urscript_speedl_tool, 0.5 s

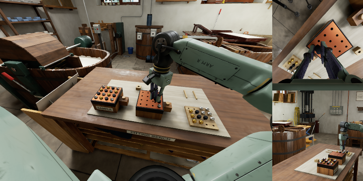R 100 317 330, 1 100 0, -57 0 82, 18. Base. Camera 485, 0 64 77, 100 0 0

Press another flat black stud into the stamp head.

speedl(in_tool([0.011, 0.005, 0.000, 0.00, 0.00, 0.01]), a=5)
rq_move(255)
set_base([0.000, 0.000, 0.000])
